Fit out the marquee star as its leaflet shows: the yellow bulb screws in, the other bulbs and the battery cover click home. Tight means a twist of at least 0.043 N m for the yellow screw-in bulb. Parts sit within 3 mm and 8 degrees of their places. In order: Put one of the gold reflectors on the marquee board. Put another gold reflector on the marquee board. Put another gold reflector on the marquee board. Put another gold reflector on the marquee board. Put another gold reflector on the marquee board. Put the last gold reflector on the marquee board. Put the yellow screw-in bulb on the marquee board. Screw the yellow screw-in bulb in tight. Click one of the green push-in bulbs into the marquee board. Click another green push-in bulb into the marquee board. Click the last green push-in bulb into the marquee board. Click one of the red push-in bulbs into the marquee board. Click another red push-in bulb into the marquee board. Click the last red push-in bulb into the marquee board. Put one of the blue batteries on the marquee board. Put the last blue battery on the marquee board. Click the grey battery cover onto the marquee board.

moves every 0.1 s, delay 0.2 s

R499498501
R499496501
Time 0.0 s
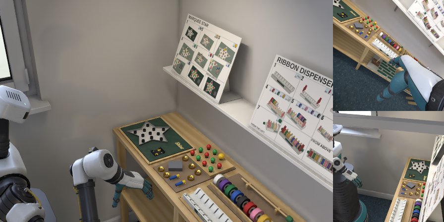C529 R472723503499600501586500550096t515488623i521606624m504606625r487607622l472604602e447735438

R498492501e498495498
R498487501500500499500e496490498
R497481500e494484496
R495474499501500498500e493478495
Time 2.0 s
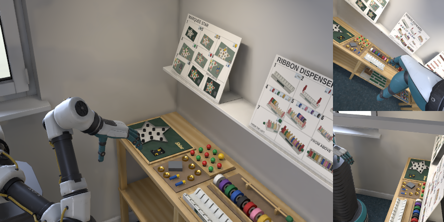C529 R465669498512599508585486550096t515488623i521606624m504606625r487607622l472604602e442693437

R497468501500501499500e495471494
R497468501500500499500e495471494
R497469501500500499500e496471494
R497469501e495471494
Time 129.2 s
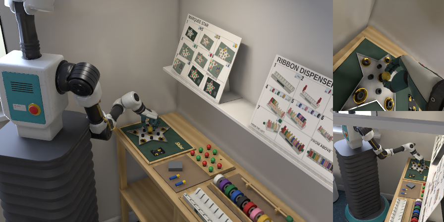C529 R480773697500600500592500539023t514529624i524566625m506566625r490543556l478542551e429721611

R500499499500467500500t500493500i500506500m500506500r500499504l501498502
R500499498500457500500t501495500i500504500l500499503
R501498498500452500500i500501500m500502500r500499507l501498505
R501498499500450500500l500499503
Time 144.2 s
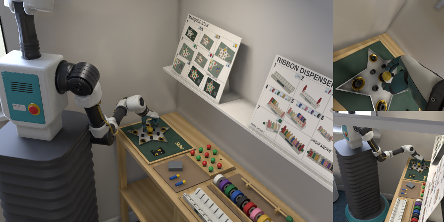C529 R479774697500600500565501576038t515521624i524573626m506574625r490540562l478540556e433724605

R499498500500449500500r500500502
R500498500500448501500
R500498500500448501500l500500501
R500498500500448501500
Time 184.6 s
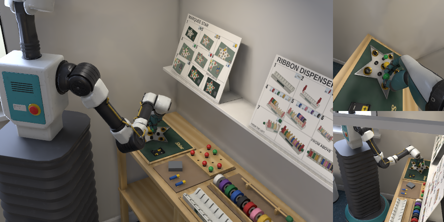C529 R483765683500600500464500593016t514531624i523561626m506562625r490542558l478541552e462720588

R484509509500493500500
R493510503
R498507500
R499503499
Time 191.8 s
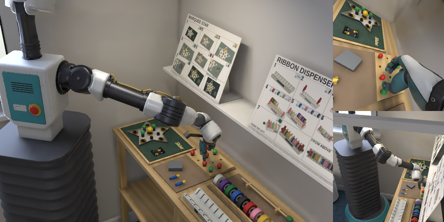C529 R548765623501600500502500600033t515523624i523571625m507570625r490540566l478539559e503667555

R501512497
R498508500499501499500
hold
hold
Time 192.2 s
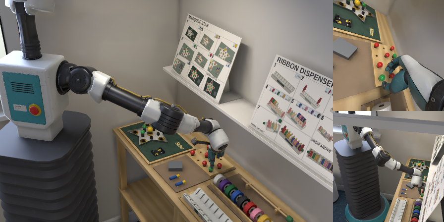C529 R555770617499600501509499600033t515523624i523571625m507570625r490540566l478539559e500675555

R498498500
hold
hold
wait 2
R497497501
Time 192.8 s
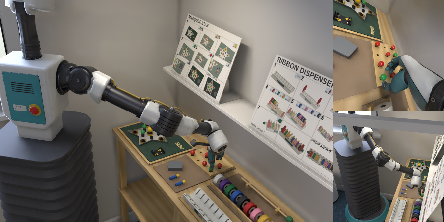C529 R554771617500600500510500600033t515523624i523571625m507570625r490540566l478539559e500677555

hold
R498497501
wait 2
R498501501
R498504501
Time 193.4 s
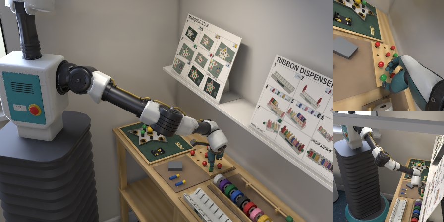C529 R554771617500600500510500600033t515523624i523571625m507570625r490540566l478539559e500676555

R498507501
R499508500
R498507500
R498505500
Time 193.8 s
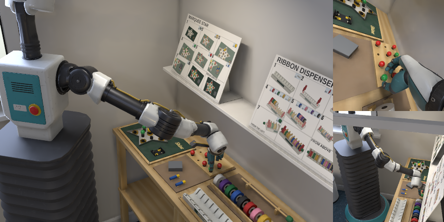C529 R554773617500600500510500600033t515523624i523571625m507570625r490540566l478539559e499679555

R498502500500500500500
hold
hold
Rt500506500i500495500m500495500
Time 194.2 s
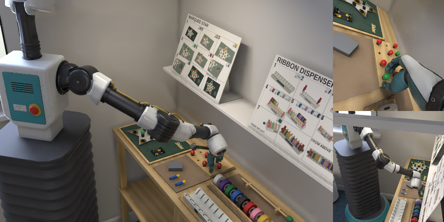C529 R554776617500600500510500600033t515523624i523571625m507570625r490540566l478539559e497683557

Rt500512500i500489500m500489500
Ri500489500m500489500
Rt500503500i500497500m500499500
Rt501504498m499500498r500500499l501500499
Rt501509497i499500499m499498498r500500497l501500497
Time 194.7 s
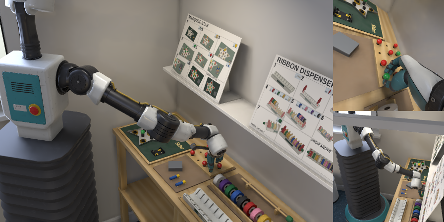C529 R554776617500600500510500600017t515530625i524562625m507563626r490540566l478539559e497683557

Ri499498498m500496498
Rt500504499i500497499m500496499r500500497l501500497
Rr500500497l501501497
Rt500504499
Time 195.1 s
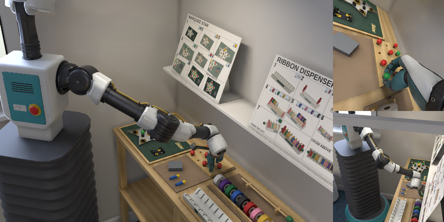C529 R554776617500600500510500600016t515532624i523563625m506563625r490540564l479539557e497683557

Rr500500497l500501498
hold
R498496500
R498494500t500505499r500501498l500501499
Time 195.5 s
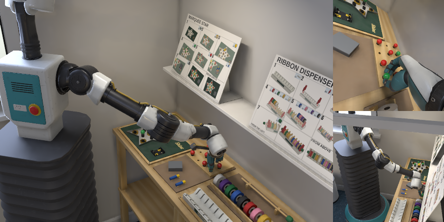C529 R554776617500600500510500600016t515531624i524563625m506563625r490540560l479540554e497683557

R499491500
R499489501
R499485501r499501499
R498483500
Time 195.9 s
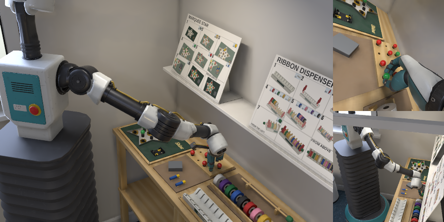C529 R554774617500600500510500600016t515531624i524562625m506563625r490541558l479541553e498682556

R496478503
R491474509
R483476519
R474486530
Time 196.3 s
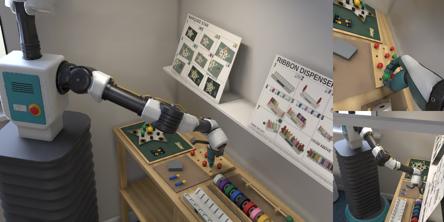C529 R554768618500600500510500600016t515531624i524562625m506563625r490542558l479541553e501673555

R469494537t500507498i499497499r500501499l500500499
R467497539
R467497539
R467497540m500496499
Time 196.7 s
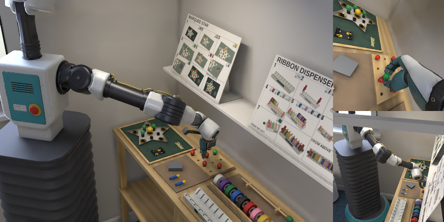C529 R544763629500600500509500600016t515532624i524562625m506563625r490542557l478541552e503666555

R464498545t500505499i500498500m500497500
R459498551
R455498557m500497499
R453498559t500506498i499497499m500496498
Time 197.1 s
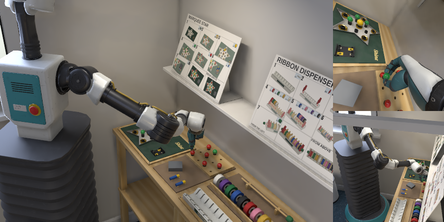C529 R531763646499600500510500600016t514532624i524562625m506563625r490543557l478541552e497683554

R453498559
R452498558
R453499557
R454499556
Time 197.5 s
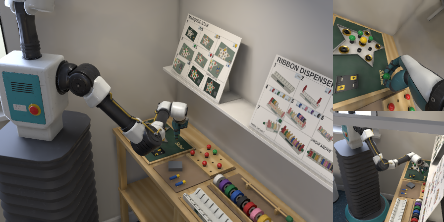C529 R512763669499600500510500600016t514531624i523562625m506563625r490543557l478541552e481708569

R459500551
R465503542
R476508528
R488512513501501500500
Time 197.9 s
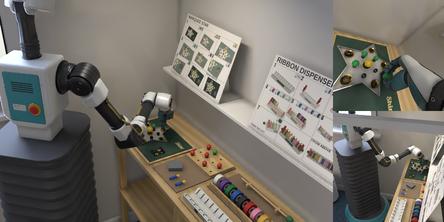C529 R495763691500600500509501600016t514531624i523562625m506562625r490543557l478541552e462719592

R496511503
R499508499
hold
R499501499
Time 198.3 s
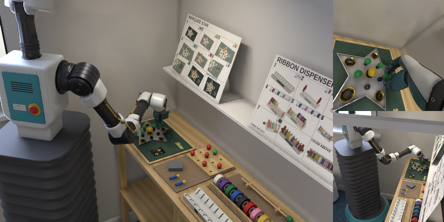C529 R491768696499600500510500599016t514531624i523562625m506562625r490543557l478541552e455720600

hold
hold
hold
hold
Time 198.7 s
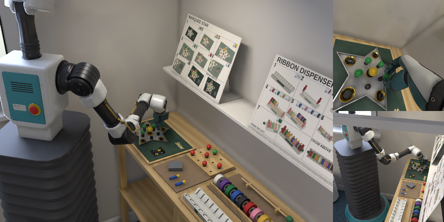C529 R491769696499600500510500599016t514531624i523562625m506562625r490543557l478541552e454720600

hold
R500499499
hold
hold
R499498499
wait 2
R498500499500500499500
R498501499
R498503499
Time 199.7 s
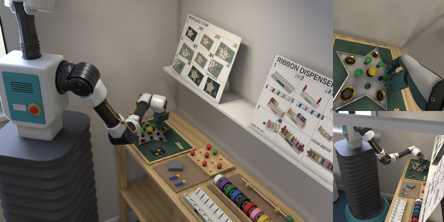C529 R491769696499600500510500599016t514531624i523562625m506562625r490543557l478541552e455720600

R498504500
R498505500
R498504500
R499503499
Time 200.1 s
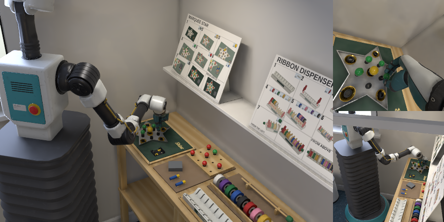C529 R491771696500600500510500599016t514531624i523562625m506562625r490543557l478541552e454720600

R499502499
R499501499
hold
hold
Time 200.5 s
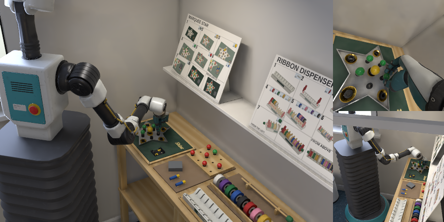C529 R491773696500600500510500599016t514531624i523562625m506563625r490543557l478541552e454721600

hold
R499500499t500511497i500495499m500494498r500500501l501500501
R499503499t501517495i499492498m500491497
R499505499t501518495r500500499l500501500
R499506500m499490496
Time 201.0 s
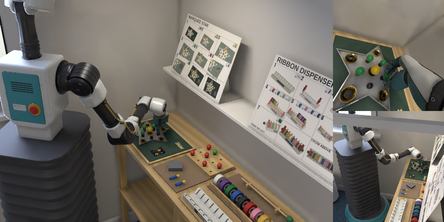C529 R491773696500600500510500599016t514532624i523562625m506562625r490543557l478541552e453721600

R499508499t502520493i499491497m499490496l500501499
R499511499499500500500t503523491m499489495r500501499
Rt503526490i498490496m500488495
hold
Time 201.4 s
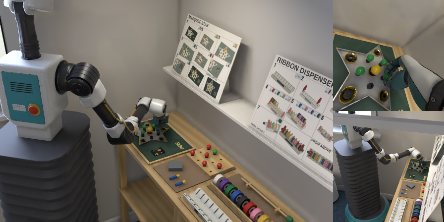C529 R491775696501600501510499599014t514532624i523560625m506561625r490543557l478542552e453720601

R500506499t504526490i498490496
R500502498
R499498498
R499496499
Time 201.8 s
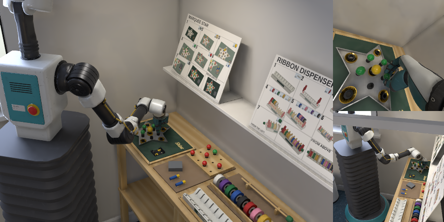C529 R491775696501600501510499599014t514532624i523560624m507561624r490543556l478542551e453720601

R499495499
Rt502518494i499493498m499491496l500500499
Ri498492498m499490496
Rt502521492i498491497m499489495
